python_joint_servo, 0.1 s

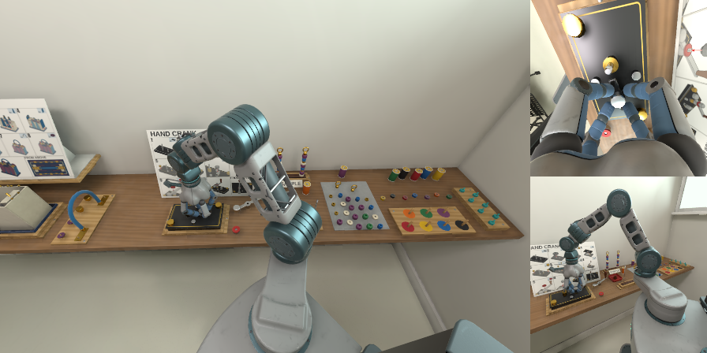R joints 54 -67 26 108 0 46 110, 526 -50 67, 0 0 -100, -12 -99 0, 29, tips 0 -24 156, 24 0 156, 0 24 157, -24 0 157. Torso joints 568. Base. Head -43 45. Camera 0 107 742, 52 -48 -71, -68 -73 0
arm.servo_j([0.946, -1.169, 0.448, 1.885, -0.002, 0.808, 1.918])
arm.gripper.move(0.029)
arm.move_thumb(0.000, -0.024, 0.156)
arm.move_index(0.024, 0.000, 0.156)
arm.move_middle(0.000, 0.024, 0.157)
arm.move_ring(-0.024, 0.000, 0.157)
torso.move(0.568)
base.move(0.000, 0.000, 0.000)
head.move(-0.753, 0.785)

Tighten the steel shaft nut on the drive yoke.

arm.servo_j([0.946, -1.170, 0.448, 1.886, -0.002, 0.808, 1.916])
arm.gripper.move(0.037)
arm.move_thumb(0.000, -0.028, 0.157)
arm.move_index(0.029, 0.000, 0.157)
arm.move_middle(0.000, 0.029, 0.157)
arm.move_ring(-0.028, 0.000, 0.158)
